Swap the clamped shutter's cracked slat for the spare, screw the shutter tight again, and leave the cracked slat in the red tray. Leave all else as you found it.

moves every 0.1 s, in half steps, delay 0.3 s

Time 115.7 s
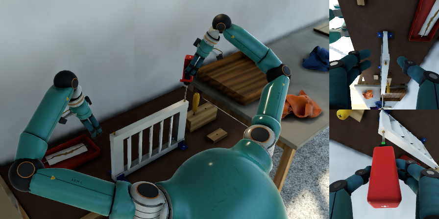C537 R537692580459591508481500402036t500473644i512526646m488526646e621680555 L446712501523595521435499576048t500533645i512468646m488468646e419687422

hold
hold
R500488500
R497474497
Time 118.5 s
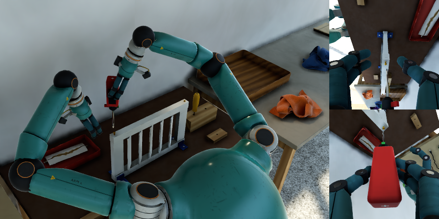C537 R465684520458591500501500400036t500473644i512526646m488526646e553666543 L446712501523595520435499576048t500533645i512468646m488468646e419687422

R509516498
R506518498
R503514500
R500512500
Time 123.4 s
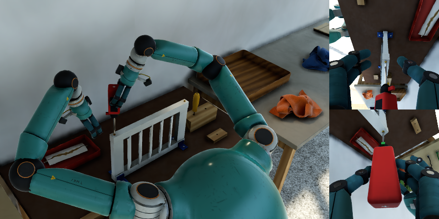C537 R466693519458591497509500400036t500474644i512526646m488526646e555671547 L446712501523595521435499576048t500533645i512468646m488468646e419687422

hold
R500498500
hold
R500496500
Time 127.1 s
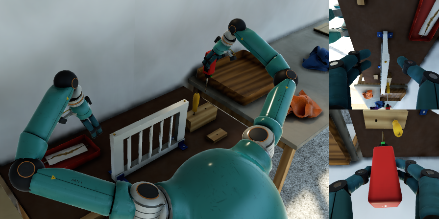C537 R566710623470591530428499430036t500474644i512526646m488526646e628685553 L446712501523595521435499576048t500533645i512468646m488468646e419687422

R504558502
R502530499
R500508497
R499498498
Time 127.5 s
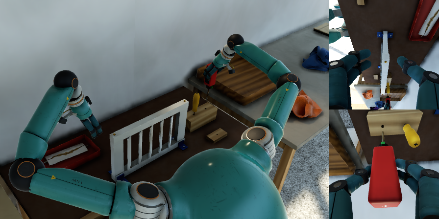C537 R569729628472591532425500434036t500474644i512526646m488526646e632689552 L446712501523595521435499576048t500533645i512468646m488468646e419687422

hold
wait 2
R502508499498500501500
R503520500
R503530500
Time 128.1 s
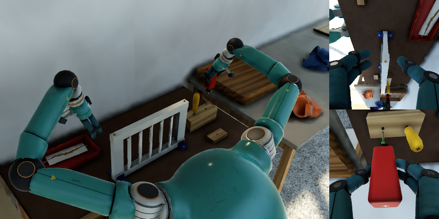C537 R569731627472591532425500434036t500474644i512526646m488526646e633690552 L446712501523595521435499576048t500533645i512468646m488468646e419687422

R502536499
R502544499
R500554500
R502562499
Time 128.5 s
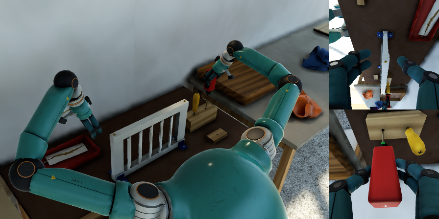C537 R569736628472591531425499434036t500474644i512526646m488526646e634691552 L446712501523595521435499576048t500533645i512468646m488468646e419687422

R498548501
R500532497
R500520497
hold
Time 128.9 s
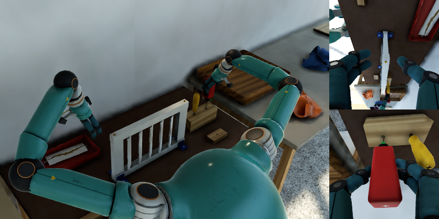C537 R569747627471591531425499434036t500474644i512526646m488526646e634693552 L446713501523595520435500576048t500533645i512468646m488468646e419687422

hold
hold
hold
hold
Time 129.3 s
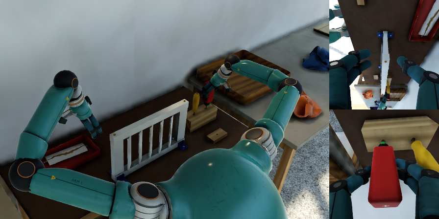C537 R569752627471591531425499434036t500474644i512526646m488526646e635695552 L446712501523595521435499576048t500533645i512468646m488468646e419687422

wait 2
Rt500514496i500488497m500488497
Rt500500499i500499500m500499500
Rt500499500i500501500m500501500
Rt500498500i500503500m500503500
Rt500498500i500504500m500504500
Rt500496500i500505500m500505500
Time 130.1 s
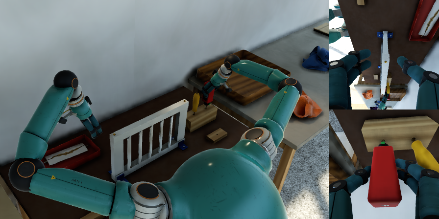C537 R569752627471591531425499434039t500471645i512527647m488527647e635694552 L446712501523595520435499576048t500533645i512468646m488468646e419687422

Rt500496501
hold
hold
Rt500499500
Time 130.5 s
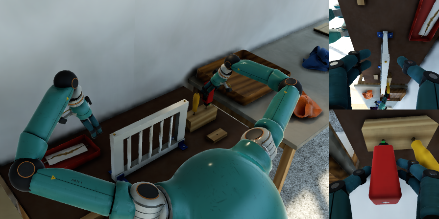C537 R569752627471590531425499434046t500468645i512532647m488531647e635694552 L446712501523595521435499576048t500533645i512468646m488468646e419687422

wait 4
R500502500
hold
hold
hold
R509476492t500492500i500509500m500509500
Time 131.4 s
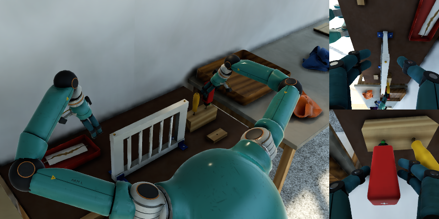C537 R569752627471591531425499434050t500466645i512533647m488533647e635694552 L446712501523595521435499576048t500533645i512468646m488468646e419687422

R517448483t500487500i500513500m500513500
R524424473
R528410468
R531404465
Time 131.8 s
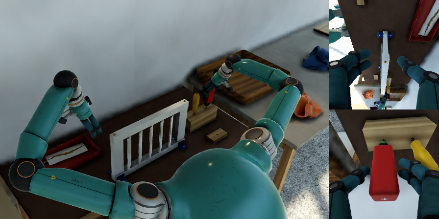C537 R571749626471591531425499434058t500462645i512537647m488537647e635694551 L446712501523595520435500576048t500533645i512468646m488468646e419687422

R530406468498500501500
R526420472
R520440480
R509468489
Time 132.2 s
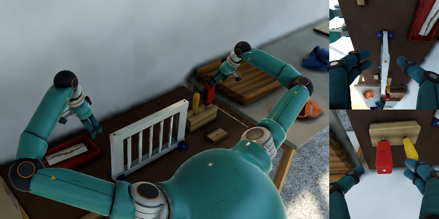C537 R577729619471590532425499434075t500453645i512545647m488545647e641688545 L446712501523595521435499576048t500533645i512468646m488468646e419687422

R503490497
hold
hold
hold
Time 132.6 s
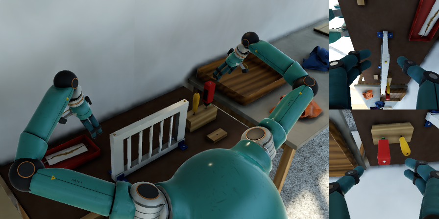C537 R580718616471590531425498434076t500453645i512546647m488546647e644685542 L446712501523595521435499576048t500533645i512468646m488468646e419687422

hold
hold
hold
hold
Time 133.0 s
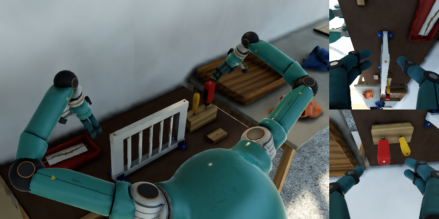C537 R580718616471590531425498434076t500453645i512546647m488546647e644685542 L446712501523595521435499576048t500533645i512468646m488468646e419687422

hold
hold
hold
hold
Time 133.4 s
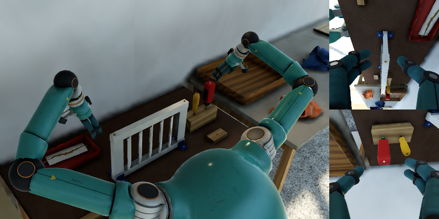C537 R580718616471590531425498434076t500453645i512546647m488546647e644685542 L446712501523595521435499576048t500533645i512468646m488468646e419687422

done
